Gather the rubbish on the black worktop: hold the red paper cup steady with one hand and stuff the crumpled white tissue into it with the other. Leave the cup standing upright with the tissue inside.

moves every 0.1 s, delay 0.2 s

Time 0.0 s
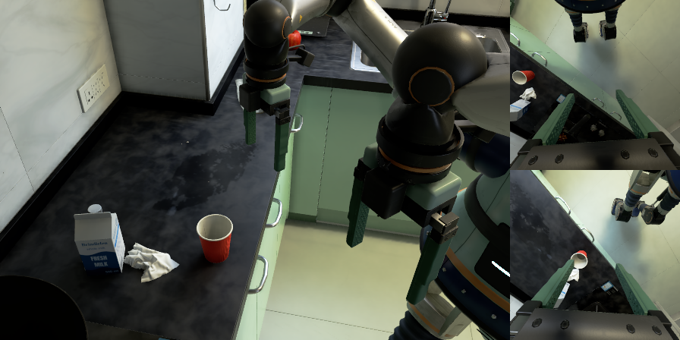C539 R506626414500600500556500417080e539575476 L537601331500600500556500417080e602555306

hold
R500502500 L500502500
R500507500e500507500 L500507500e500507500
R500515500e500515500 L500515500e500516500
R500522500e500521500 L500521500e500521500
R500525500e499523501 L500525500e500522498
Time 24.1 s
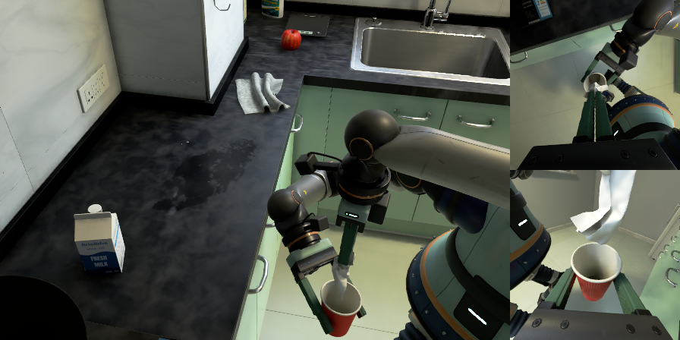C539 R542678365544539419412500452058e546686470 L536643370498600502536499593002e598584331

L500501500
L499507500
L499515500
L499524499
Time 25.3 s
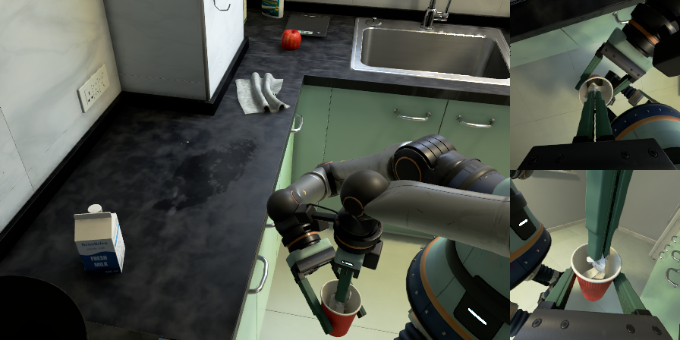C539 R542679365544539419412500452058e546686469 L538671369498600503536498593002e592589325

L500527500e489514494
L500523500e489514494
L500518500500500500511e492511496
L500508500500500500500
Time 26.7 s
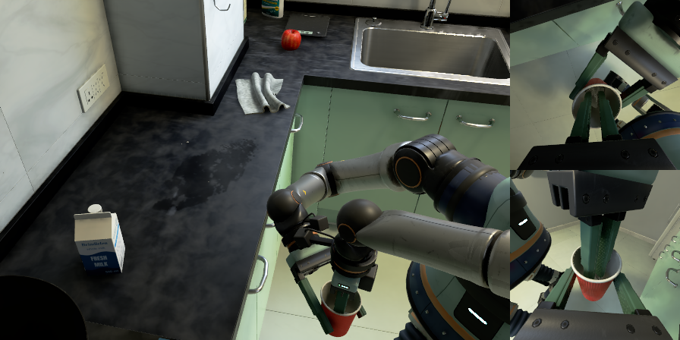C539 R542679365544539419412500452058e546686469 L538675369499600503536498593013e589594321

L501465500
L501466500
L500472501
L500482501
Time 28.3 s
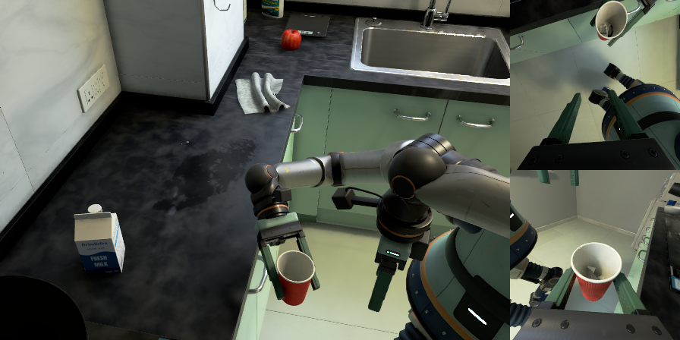C539 R514676385524539411403500474058e552682477 L552648357498600503536498593067e606581308

R449497538500513500500
R451497537501513500500
R455499535501512500500
R464504528500509500500
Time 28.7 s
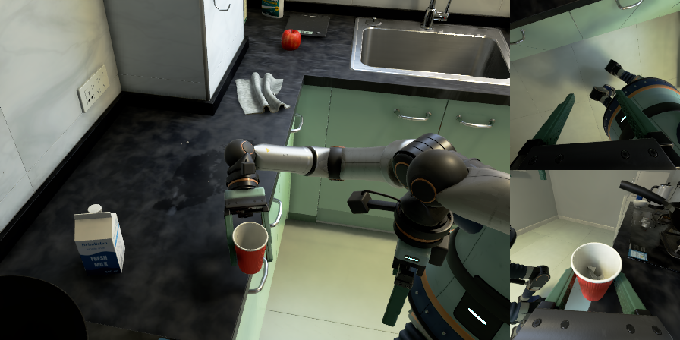C539 R495675399509539408400500491058e550679479 L553647356499600502536498593080e607581307

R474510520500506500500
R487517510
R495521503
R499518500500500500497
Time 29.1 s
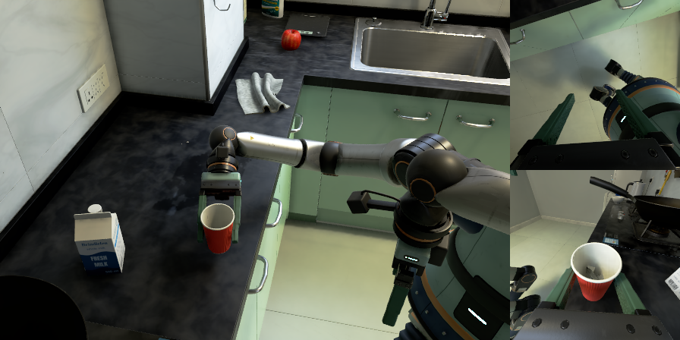C539 R481678410498539408400501502058e548678479 L553647356499600502536498593080e607581307

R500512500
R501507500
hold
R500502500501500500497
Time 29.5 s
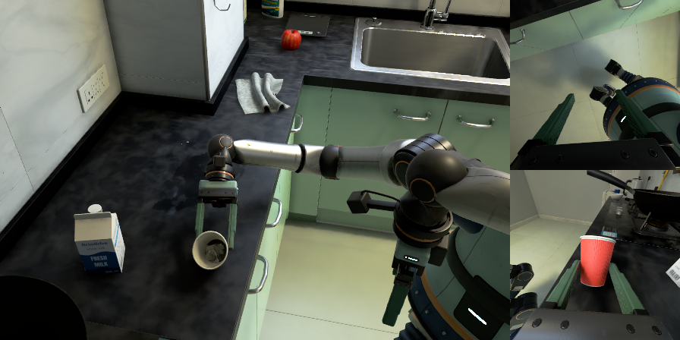C539 R480684410498538408400500502055e549680478 L553647356499600502536498593080e607581307

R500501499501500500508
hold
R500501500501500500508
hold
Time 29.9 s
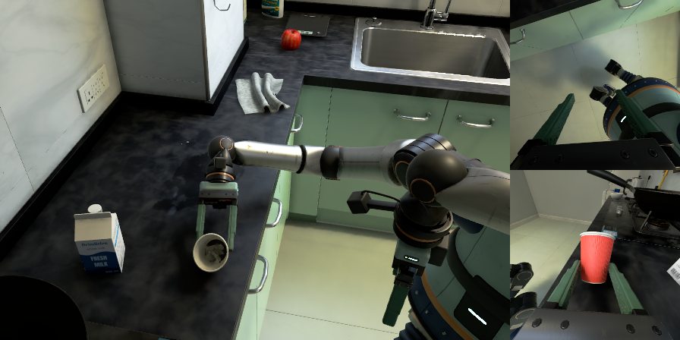C539 R480684410498539408400500503054e549680478 L553647356499600502536498593080e607581307

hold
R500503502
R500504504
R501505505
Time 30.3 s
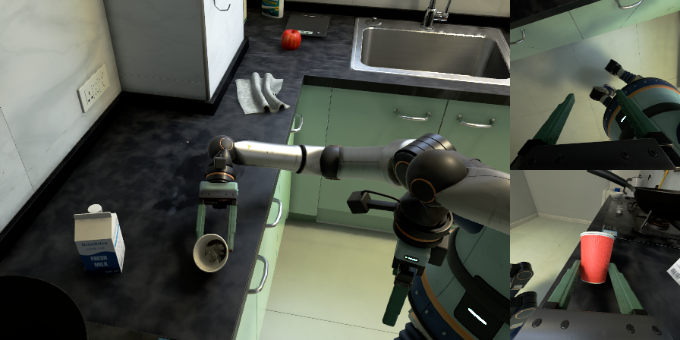C539 R480684410498539408400500503053e549680478 L553647356499600502536498593080e607581307

R501505505
R500505505
R500505505
R500504503500500499508
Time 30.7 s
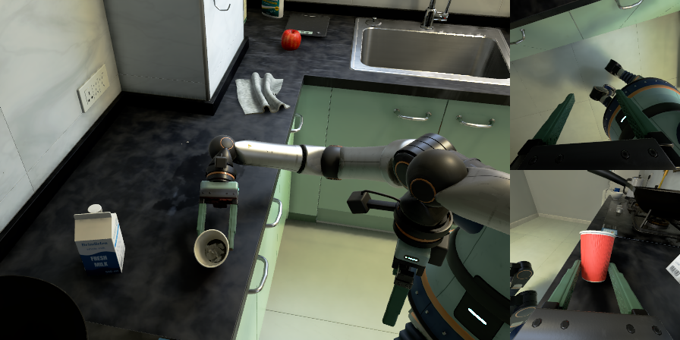C539 R480685412497539408400500503053e550680478 L553647356499600502536498593080e607581307

hold
hold
hold
hold
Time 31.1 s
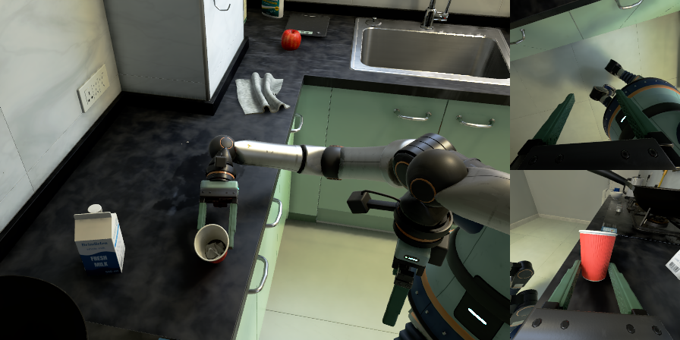C539 R480686413498539408400500503052e550680478 L553647356499600502536498593080e607581307

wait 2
R501503500
R501505500
R500507500
R500508500
R501508500
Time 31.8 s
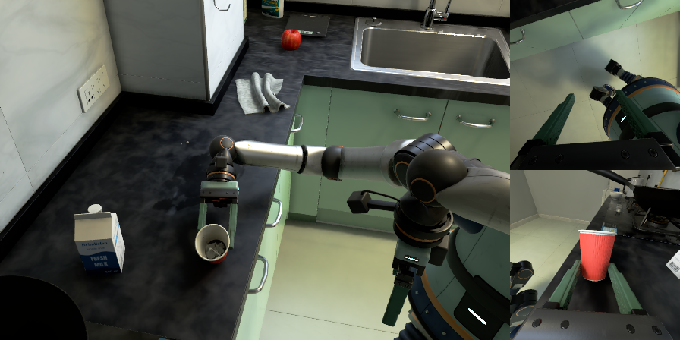C539 R480687414497538408400500503052e551681478 L553647356499600502536498593080e607581307

R500506500501500500500
R500504500501500500508
R500501500500500500529
hold
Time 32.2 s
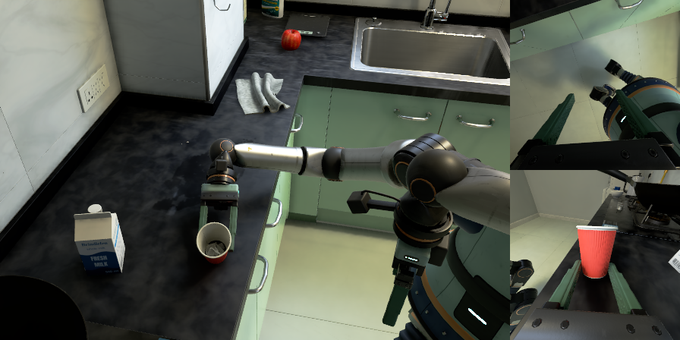C539 R480689414498539408400500503052e551681478 L553647356499600502536498593080e607581307

hold
hold
hold
hold
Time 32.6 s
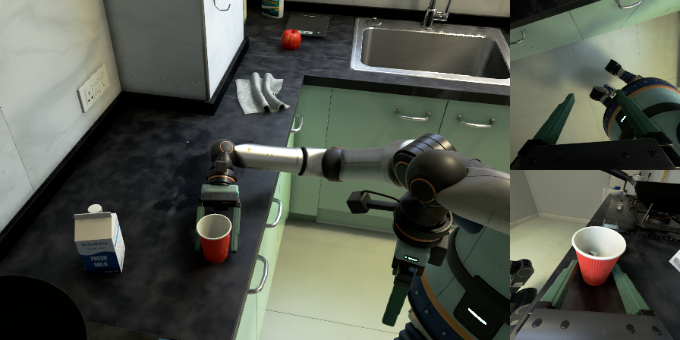C539 R480689414498539408400500503079e551681478 L553647356499600502536498593080e607581307

hold
hold
R500498506
R500494513
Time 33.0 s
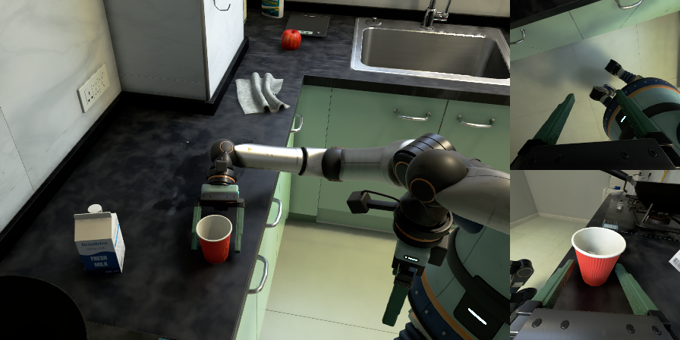C539 R480689414498539408400500503080e551681478 L553647356499600502536498593080e607581307

R501489523
R502485530
R502477532
R501470531
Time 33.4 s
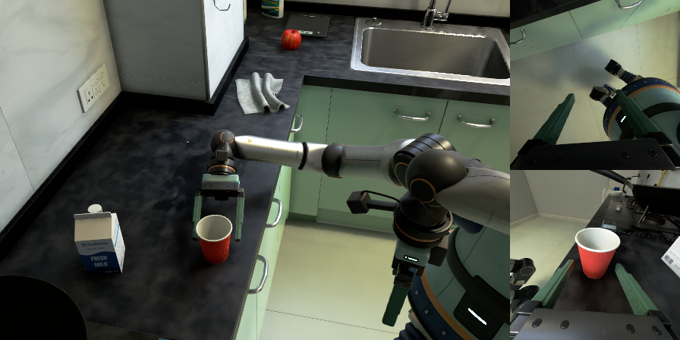C539 R481684425498539408400500503080e551678480 L553647356499600502536498593080e607581307

R501466527
R501466524
R501474517
R500484510
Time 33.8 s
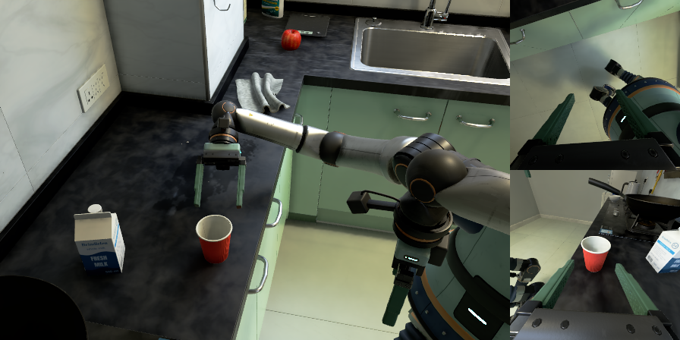C539 R481669436498539408400500503080e549671484 L553647356499600502536498593080e607581307

R500493505
hold
hold
hold
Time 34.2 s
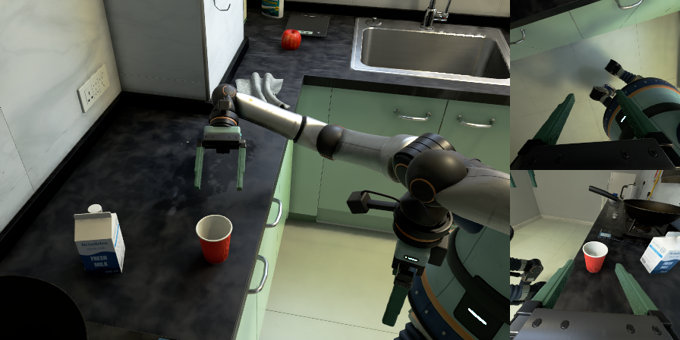C539 R481666438498539408400500502080e548669484 L553647356499600502536498593080e607581307

hold
hold
hold
hold
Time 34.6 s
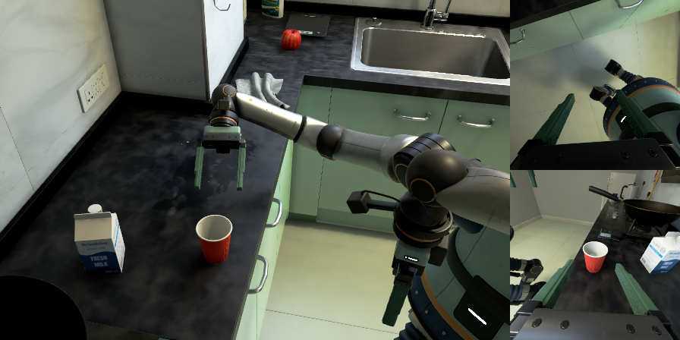C539 R481666438498539408400500502080e548669484 L553647356499600502536498593080e607581307

hold
hold
hold
hold
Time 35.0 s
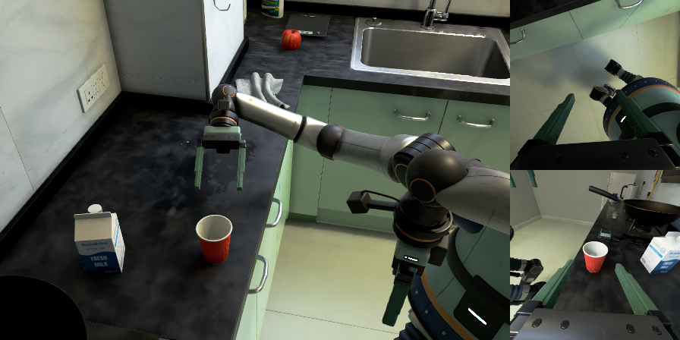C539 R481667438498539408400500502080e548669484 L553647356499600502536498593080e607581307

done
